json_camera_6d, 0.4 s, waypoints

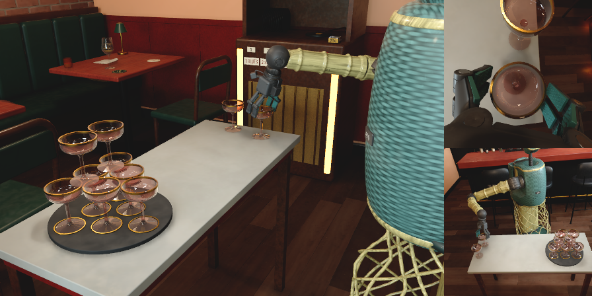R 155 -148 1694, -20 78 59, 75 -27 61, 99. Base. Camera 621, -2 -92 -38
{"arm": {"position": [0.155, -0.148, 1.694], "rotation": [-0.634, -0.566, 0.527, 0.746, -0.269, 0.610], "gripper": 0.099}, "base": [0.000, 0.000, 0.000]}

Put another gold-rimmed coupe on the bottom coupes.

{"arm": {"position": [0.154, -0.146, 1.695], "rotation": [-0.635, -0.567, 0.525, 0.745, -0.270, 0.610], "gripper": 0.086}, "base": [0.000, 0.000, 0.000]}
